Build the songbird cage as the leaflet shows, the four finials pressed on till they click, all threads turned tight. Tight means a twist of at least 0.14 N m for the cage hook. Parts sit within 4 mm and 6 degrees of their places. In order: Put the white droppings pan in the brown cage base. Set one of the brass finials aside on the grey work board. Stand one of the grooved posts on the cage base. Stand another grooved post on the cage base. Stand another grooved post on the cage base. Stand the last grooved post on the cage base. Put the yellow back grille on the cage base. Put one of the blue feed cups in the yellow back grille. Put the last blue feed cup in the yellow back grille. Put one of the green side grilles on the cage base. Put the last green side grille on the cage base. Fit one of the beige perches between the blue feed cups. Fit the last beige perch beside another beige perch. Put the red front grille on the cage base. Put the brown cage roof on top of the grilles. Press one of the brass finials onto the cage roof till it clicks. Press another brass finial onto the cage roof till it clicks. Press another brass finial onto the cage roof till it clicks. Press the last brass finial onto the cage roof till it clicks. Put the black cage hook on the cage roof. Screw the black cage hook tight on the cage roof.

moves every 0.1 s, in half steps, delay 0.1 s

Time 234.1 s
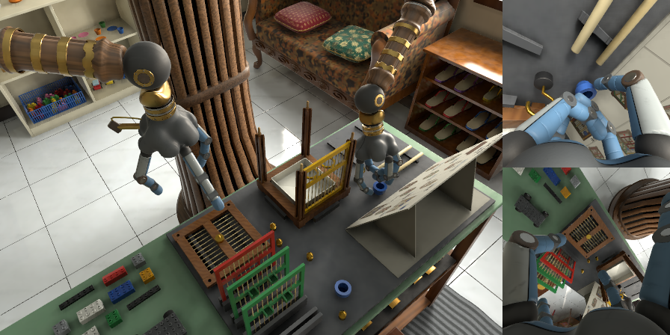C547 R449657394501600500576500565091t500439679i646500658m500549679r354500658e348560401 L585731438517591463590500543050t500533674i474500612m500463679r516500645e617601533

Rt500512500m500495500
Rt500512500m500495500
Rt500512500m500496500
Rt500502500m500498500
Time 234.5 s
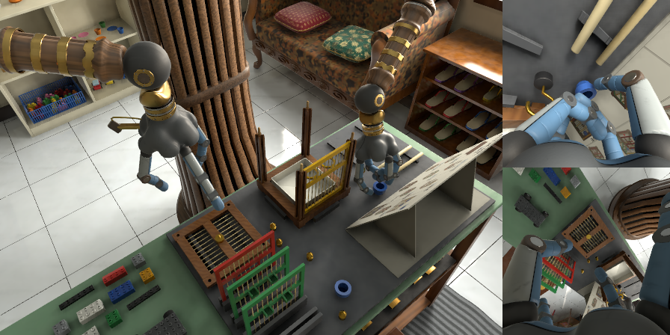C547 R449657394501600500576500565066t500454679i646500658m500539679r354500658e348560401 L585731438517591463590500543050t500533674i474500612m500463679r516500645e617601533

Rt500503499i498500502m500492498r501500501
Rt500504500i501500500m500499500r500500499 Lt500495500m500503500
Rt500504500 Lt500498502
Rt500504501r499500499 Lt500498502
